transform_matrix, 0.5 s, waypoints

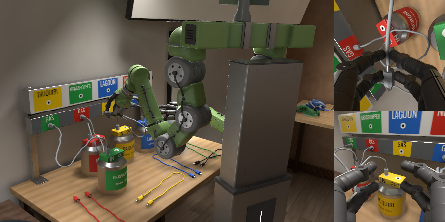R 516 79 302, 58 82 0, 82 -58 3, 34, tips 18 -25 147, 18 25 147, -18 25 147, -18 -25 147. L 434 360 349, 58 28 -77, -81 7 -58, 3, tips 19 6 148, 18 -13 148, -18 -14 146, -18 14 146. Base. Camera -869 777 767, 84 -45 -28, -46 -89 4
right matrix: -0.027 0.817 0.576 0.516 0.013 -0.576 0.817 0.079 1.000 0.030 0.005 0.302; gripper: 0.034; thumb: 0.018 -0.025 0.147; index: 0.018 0.025 0.147; middle: -0.018 0.025 0.147; ring: -0.018 -0.025 0.147
left matrix: 0.109 -0.810 0.576 0.434 -0.958 0.068 0.277 0.360 -0.264 -0.582 -0.769 0.349; gripper: 0.003; thumb: 0.019 0.006 0.148; index: 0.018 -0.013 0.148; middle: -0.018 -0.014 0.146; ring: -0.018 0.014 0.146
base: 0.000 0.000 0.000

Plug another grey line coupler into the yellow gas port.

right matrix: 0.022 0.973 0.228 0.448 0.122 -0.229 0.966 0.065 0.992 0.007 -0.124 0.280; index: 0.018 0.025 0.146
left matrix: 0.109 -0.810 0.576 0.434 -0.958 0.069 0.277 0.360 -0.264 -0.582 -0.769 0.349; gripper: 0.000; thumb: 0.019 -0.013 0.138; index: 0.018 0.015 0.134; middle: -0.018 0.009 0.135; ring: -0.018 -0.008 0.136
